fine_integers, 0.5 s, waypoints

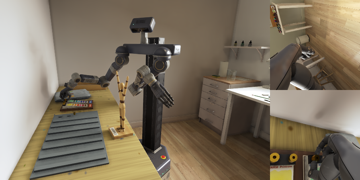R 502 -477 50, -1 0 -100, 48 -88 0, 8, tips 17 31 106, 18 63 108, 7 45 63, -10 41 57, -22 41 51. L 199 341 186, -70 29 -65, -58 -76 29, 96, tips 15 12 123, 21 -106 124, 4 -106 125, -13 -107 122, -28 -104 102. Base. Camera 1057 882 533, -70 -66 -27, -69 72 1
50185,-47726,4972,-30395,-7819,112,760,1691,3123,10641,1803,6303,10762,651,4464,6274,-960,4065,5700,-2167,4146,5129,19897,34149,18569,26383,-10872,-13118,9600,1504,1201,12308,2110,-10568,12423,401,-10621,12529,-1255,-10689,12155,-2815,-10437,10222,0,0,0

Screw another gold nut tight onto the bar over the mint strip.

50248,-47853,4942,-22708,-21592,29,771,1717,3093,10664,1801,6258,10767,650,4332,7307,-960,4063,6644,-2086,3924,5997,19907,34149,18563,26370,-10882,-13111,9600,1504,1201,12308,2110,-10568,12423,401,-10621,12529,-1255,-10689,12155,-2815,-10437,10222,-3,-7,-5
